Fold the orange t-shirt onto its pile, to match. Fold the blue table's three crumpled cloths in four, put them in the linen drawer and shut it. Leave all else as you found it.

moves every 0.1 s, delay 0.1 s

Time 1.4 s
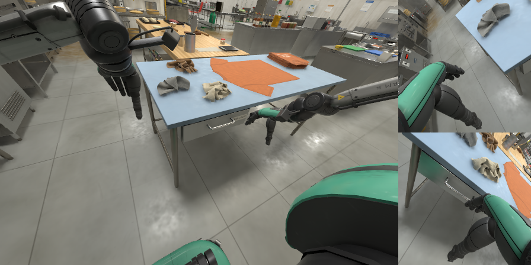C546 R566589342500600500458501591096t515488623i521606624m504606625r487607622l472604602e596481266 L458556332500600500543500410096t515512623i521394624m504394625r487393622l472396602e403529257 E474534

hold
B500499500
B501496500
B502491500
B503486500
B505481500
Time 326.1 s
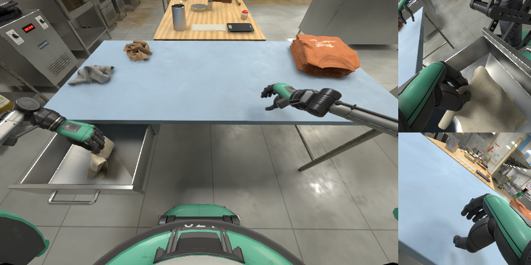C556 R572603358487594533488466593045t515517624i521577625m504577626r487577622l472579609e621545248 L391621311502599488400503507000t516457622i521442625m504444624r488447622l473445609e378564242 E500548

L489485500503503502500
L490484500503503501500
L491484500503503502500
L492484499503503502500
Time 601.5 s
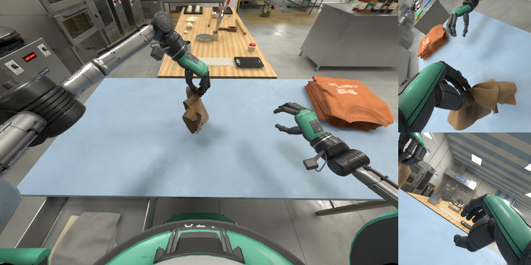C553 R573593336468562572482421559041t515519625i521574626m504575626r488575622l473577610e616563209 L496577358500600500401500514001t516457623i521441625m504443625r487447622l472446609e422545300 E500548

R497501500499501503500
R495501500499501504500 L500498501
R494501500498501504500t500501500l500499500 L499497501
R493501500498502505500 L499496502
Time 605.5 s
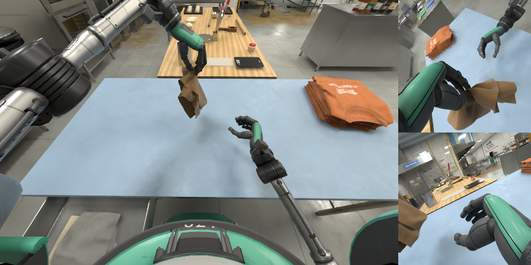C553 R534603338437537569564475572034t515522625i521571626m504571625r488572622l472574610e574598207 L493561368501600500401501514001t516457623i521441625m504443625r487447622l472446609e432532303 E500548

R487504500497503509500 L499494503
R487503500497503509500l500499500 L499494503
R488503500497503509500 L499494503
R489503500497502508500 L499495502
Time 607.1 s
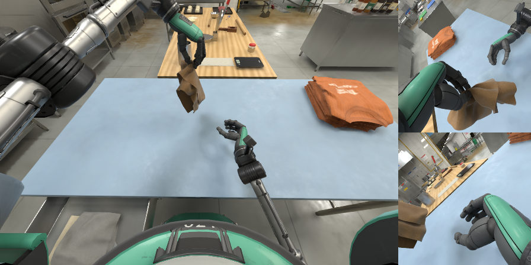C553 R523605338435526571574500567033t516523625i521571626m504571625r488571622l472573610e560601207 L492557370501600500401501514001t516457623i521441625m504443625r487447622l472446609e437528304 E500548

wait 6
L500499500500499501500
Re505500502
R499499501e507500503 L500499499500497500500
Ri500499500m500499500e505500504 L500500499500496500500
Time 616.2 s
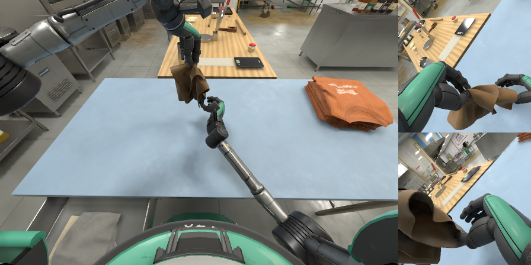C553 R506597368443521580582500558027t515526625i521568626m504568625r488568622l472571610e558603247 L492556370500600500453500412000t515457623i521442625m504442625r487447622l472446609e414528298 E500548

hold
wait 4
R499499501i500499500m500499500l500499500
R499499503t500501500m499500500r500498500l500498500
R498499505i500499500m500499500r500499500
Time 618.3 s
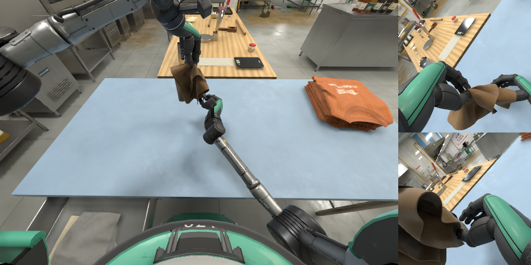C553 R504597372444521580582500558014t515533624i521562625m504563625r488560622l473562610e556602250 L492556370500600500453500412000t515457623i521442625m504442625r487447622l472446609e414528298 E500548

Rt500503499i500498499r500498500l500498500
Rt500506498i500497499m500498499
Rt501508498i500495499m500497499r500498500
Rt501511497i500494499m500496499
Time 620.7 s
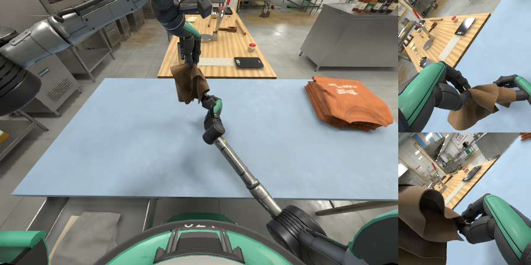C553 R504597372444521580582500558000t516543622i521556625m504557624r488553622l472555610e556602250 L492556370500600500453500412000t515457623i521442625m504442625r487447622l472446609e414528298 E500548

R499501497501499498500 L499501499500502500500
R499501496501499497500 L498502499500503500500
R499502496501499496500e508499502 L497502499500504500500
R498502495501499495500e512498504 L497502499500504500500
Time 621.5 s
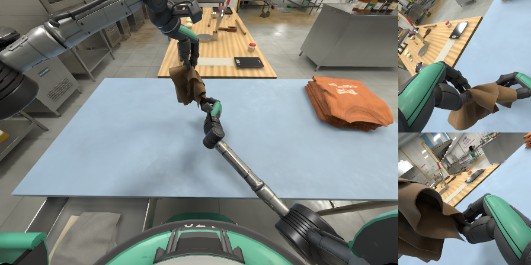C553 R502599367444527578579490561000t516543622i521556625m504557624r488553622l472555610e562602250 L489559370500600500443500418000t515457623i521442625m504442625r487447622l472446609e411530297 E500548

R497503492501498493500 L494504499500507499500
R497504492501498492500 L494505499500508500500
R497504492501498492500 L494505499500508500500
R497504491502497492500e502502493 L494505499500508500500
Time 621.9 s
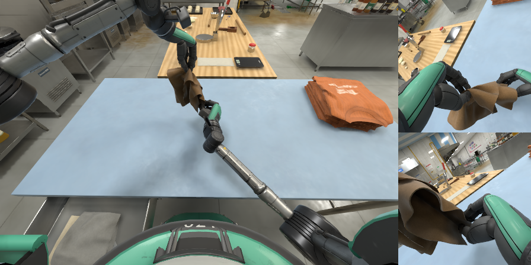C553 R501601364445532577575480563000t516543622i521556625m504557624r488553622l472555610e564602249 L487561370500600500434500425000t515457623i521442625m504442625r487447622l472446609e409532296 E500548

R497504491502497491500 L493505499500509500500
R497503492501497491500 L493505498500509500500
R497503492501498491500 L493505498500509500500
R497504492501498490500 L493506499500509500500
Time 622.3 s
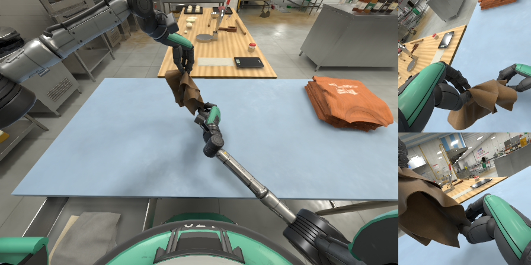C553 R500603361446538575569469565000t516543622i521556625m504556624r488553622l472555610e566602247 L484563369500600500425500434000t515457623i521442625m504442625r487447622l472446609e408534295 E500548

R496504493502497490500 L493506499499510500500
R496503494502497490500 L492506499499510500500
R497503494501497490500 L492506498500510500500
R497503494501497490500 L492506498500510500500
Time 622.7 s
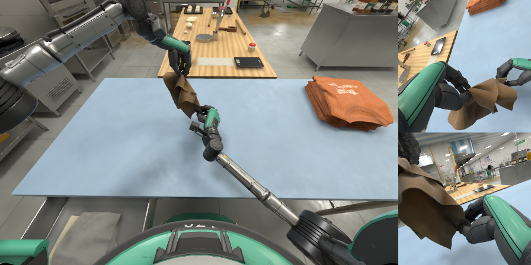C553 R498605358450544574561458567000t516543622i521556625m504556624r488553622l472555610e568602246 L480566368500600500416500446000t515457623i521442625m504442625r487447622l472446609e407537295 E500548

R496503495501497491500 L492506498500510500500
R497503496501498492500 L493506499500510500500
R497503496501498493500 L492506499500510500500
R497503495501498493500 L492506499500510500500
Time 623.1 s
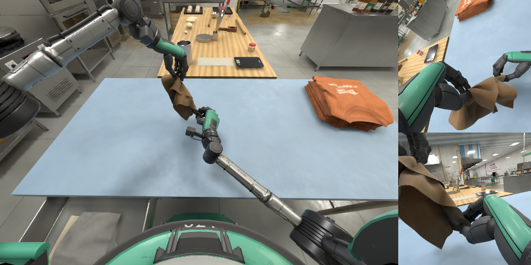C553 R497606356453549573553450568000t516543622i521556625m504556624r488553622l472555610e569601247 L477569368500600500409500459000t516457623i521442625m504442625r487447622l472446609e406539294 E500548

R497503495502498493500 L492505499500509500500
R498503496501498493500e506497503 L493505498500509500500
R498503497501498493500 L493506498500509500500
R497502497501498493500 L494506499500509500500
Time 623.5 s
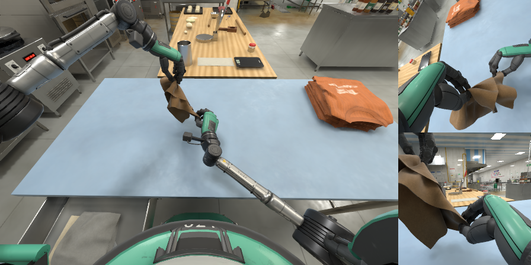C553 R496608354456553573546443569000t516543622i521556625m504556624r488553622l472555610e571601248 L474571367500600500404500472000t516457623i521442625m504442625r487447622l472446609e407540294 E500548

R497502497501498493500 L494506499500509500500
R498501497501498493500 L494504499500509500500
R498502497501498494500 L493504499500508500500
R498502498501498494500 L493505499500508500500
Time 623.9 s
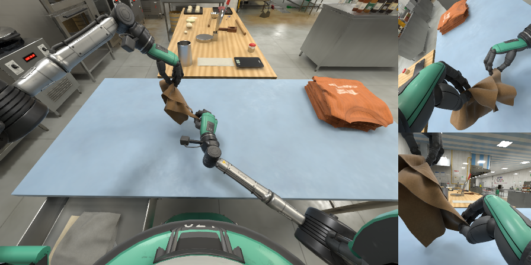C553 R495609353459556572538438569000t516543622i521556625m504556624r488553622l472555610e572600248 L471574367501600500401501485000t516457623i521442625m504442625r487447622l472446609e408542295 E500548

R498501499501498495500 L494505499500507500500
R498501499500498495500 L495504499500507501500
R498501498500499495500 L495503499500506501500e502497502
R499501498501499495500 L496503499500506500500e501497501
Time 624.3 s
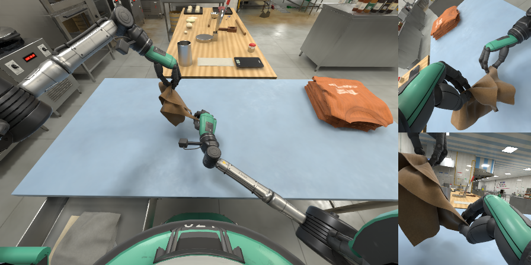C553 R494610353462558572532436570000t516543622i521556625m504556624r488553622l472555610e572600249 L469576367500600500400500494000t516457623i521442625m504442625r487447622l472446609e409542295 E500548

R499501499501499496500 L496503499500505500500
R499500500500499497500 L497502499500505500500
R499500500500499498500 L497501500500504500500
R500500500501499498500 L497502500500503500500
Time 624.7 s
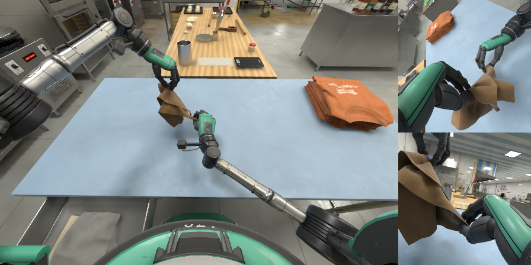C553 R494610352464560572527433569000t516543622i521556625m504556624r488553622l472555610e573600249 L468577366500600500400500502000t516457623i521441625m504443625r487447622l472446609e409541296 E500548

R500501500501499498500 L498501499500502500500
R500500500500500498500 L498500499
L499500500500501500500
R500499499500500500500
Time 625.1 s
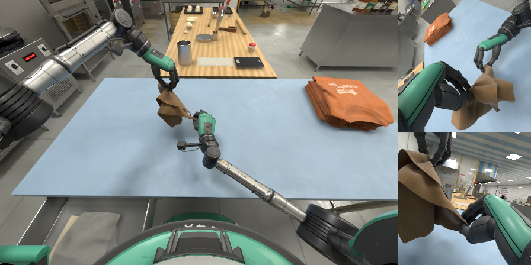C553 R494610352465560572525432569000t516543622i521556625m504556624r488553622l472555610e573599250 L467577366500600500400500504000t516457623i521441625m504443625r487447622l472446609e410542296 E500548

R500500499
hold
R500500500
hold
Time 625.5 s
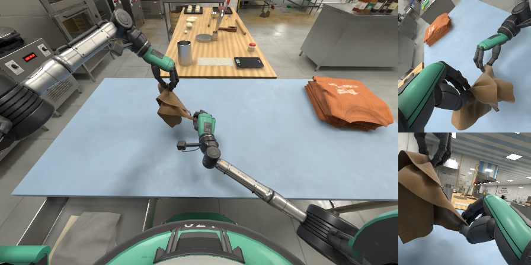C553 R494610352465560572525432569000t516543622i521556625m504556624r488553622l472555610e573599249 L467578366500600500400500505000t516457623i521441625m504443625r487447622l472446609e410542296 E500548

hold
hold
hold
hold
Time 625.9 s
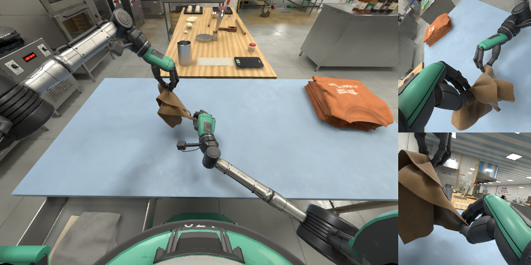C553 R494610352465560572525432569000t516543622i521556625m504556624r488553622l472555610e573599249 L467578366500600500400500505000t516457623i521441625m504443625r487447622l472446609e410542296 E500548

hold
hold
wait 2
R500499500 L500499500500500501500
R500498500500500499500 L499499500500500502500
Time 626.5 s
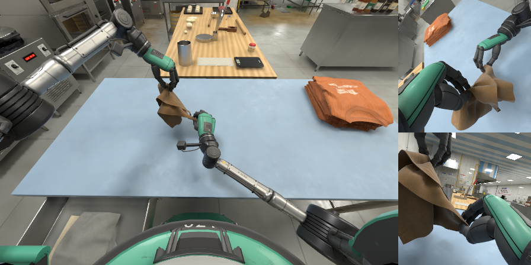C553 R494610352465560572525432569000t516543622i521556625m504556624r488553622l472555610e573599250 L467578366500600500400500505000t516457623i521441625m504443625r487447622l472446609e410541296 E500548

R501497500 L499499499500500503500
R502497499500499498500 L499499499500500503500
R502496499 L499499500500500504500
R501495500501499498500 L498500500500500505500
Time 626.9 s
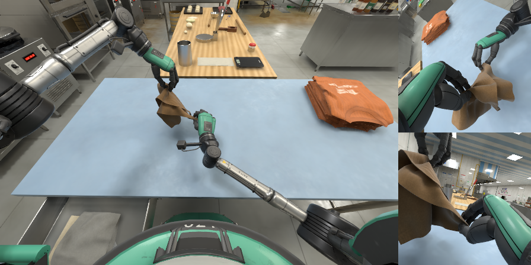C553 R494609352466561571523432569000t516543622i521556625m504556624r488553622l472555610e574599250 L466577366496600500400496505000t516457623i521441625m504443625r487447622l472446609e411540296 E500548

R502494500501499497500 L498500500501500506500
R502493500500499497500 L498500500501500507500
R503493500500499497500 L497499500500500507500
R503493500501499497500 L497499500500500507500
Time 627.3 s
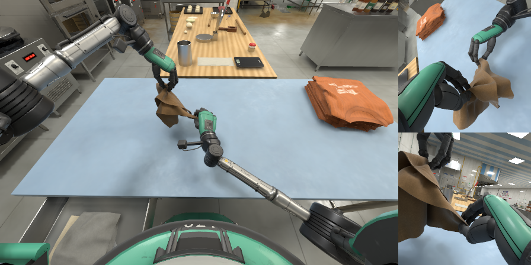C553 R495607352467562571520431569000t516543622i521556625m504556624r488553622l472555610e575598250 L465578367488599501401488505000t516457623i521441625m504443625r487447622l472446609e412539297 E500548

R503493500501499497500 L497500500501500508500
R502493499500499497500 L497500500501500508500
R502492499500499496500 L497499500500500508500
R503492500501499496500 L497499500500500508500
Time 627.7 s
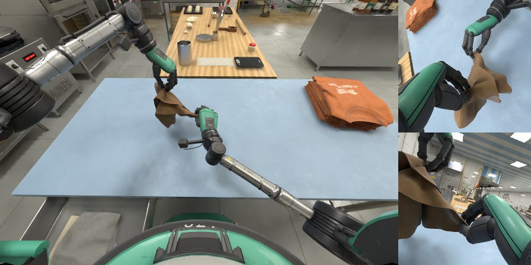C553 R496604352469563571515429569000t516543622i521557625m504556624r488553622l472555610e577597252 L463578367476597501403476504001t516458623i521441625m504443625r487447622l472446609e414537298 E500548

R503493500501499497500e506495505 L497500500500500508500
R503493500501499497500 L497500500500500508500
R502493500500499497500 L497499500501500507500
R502494499500500497500 L498500500501500507500
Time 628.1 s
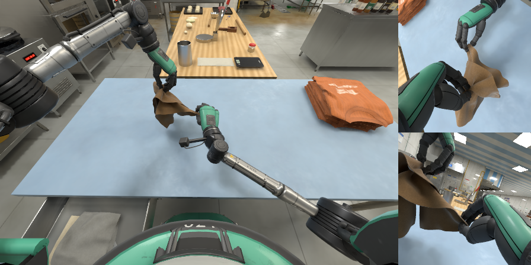C553 R497601352471564572511428568000t516543622i521557625m504556624r488553622l472555610e580596253 L461578367465594501406465504001t516458623i521441625m504442625r487447622l472446609e416535299 E500548

R502494499500500497500 L497500500500500507500
R502495500501499497500 L498500500500501506500
R502496500 L498500500500500505500
R502496500500499499500 L498500500500500504500
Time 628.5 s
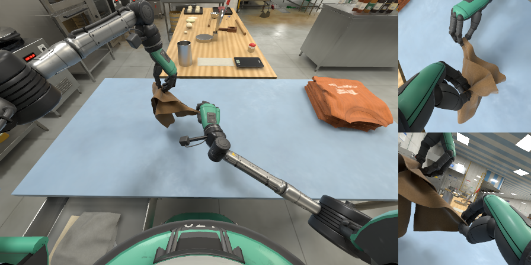C553 R498599352473564572508427568000t516543622i521557625m504556624r488553622l472555610e581595254 L460578367457590502410457504000t516457623i521441625m504442625r487447622l472446609e418534300 E500548

R501497500500500499500 L498499499500500503500
R501498500500500499500
Rr500499500 L499500500
R501499499
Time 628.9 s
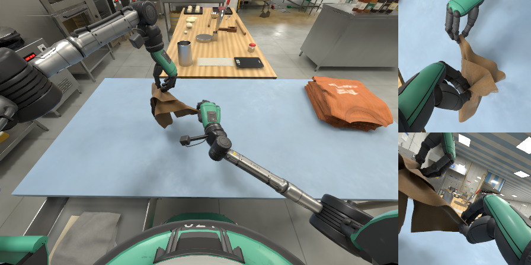C553 R499598352474565572506427568000t516543622i521557625m504556624r488553622l472555610e581594255 L460578367454589502412454504000t516457623i521441625m504443625r487447622l472446609e418533300 E500548

L500500500
hold
hold
hold
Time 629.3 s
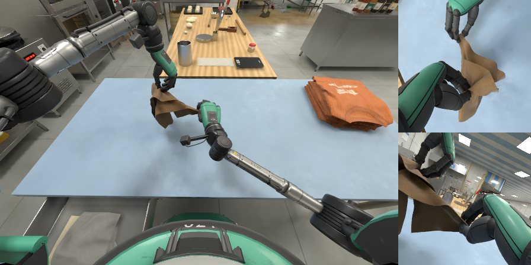C553 R499598352474565572506427568000t516543622i521557625m504556624r488552622l472555610e581594254 L460578367454589502411454504000t516457623i521441625m504443625r487447622l472446609e418533300 E500548

hold
hold
hold
hold
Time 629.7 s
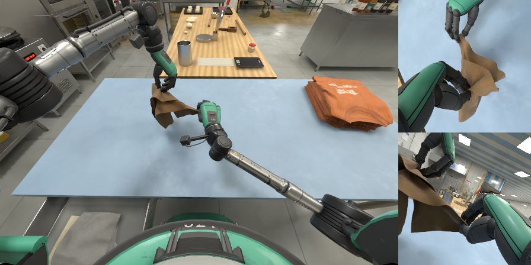C553 R499598352474565572506427568000t516543622i521557625m504556624r488552622l472555610e581594254 L460578367454589502411454504000t516457623i521441625m504443625r487447622l472446609e418533300 E500548

hold
hold
hold
hold
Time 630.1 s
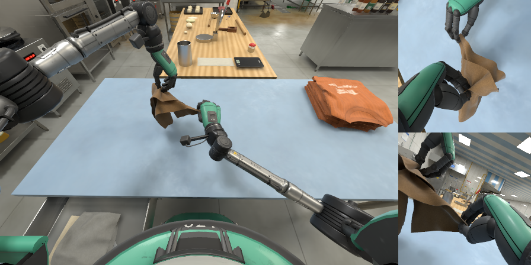C553 R499598352474565572506427568000t516543622i521557625m504556624r488552622l472555610e581594254 L460578367454589502411454504000t516457623i521441625m504443625r487447622l472446609e418533300 E500548

R499500499 L498499499
R497500498500500499500 L497500497
R495500496 L495500496
R494500494 L494500494
R493500492500499499500 L492500493
